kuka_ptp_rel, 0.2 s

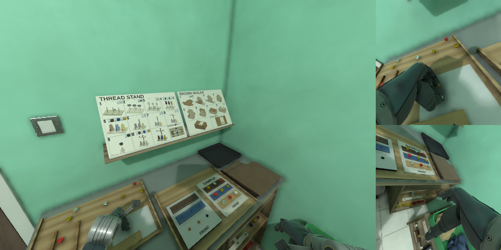R joints 93 15 -55 135 22 -102 -3, 345 -363 107, 5 -4 -100, 95 -31 6, 96, tips 15 -12 123, 21 106 124, 4 106 125, -13 107 122, -28 104 102. L joints 41 22 -49 99 -2 -76 52, 546 230 10, 18 -21 -96, -81 -58 -3, 1, tips 17 -34 106, 19 -56 108, 7 -43 68, -10 -40 61, -21 -40 55. Torso joints 532. Base. Camera 125 -10 635, 94 -10 -33, -10 -99 0

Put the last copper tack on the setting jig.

L: PTP_REL {A1 -2.33, A2 2.83, A3 -1.91, A4 -1.30, A5 -2.92, A6 -3.84, A7 -2.30}
L: GRIP(0.5)
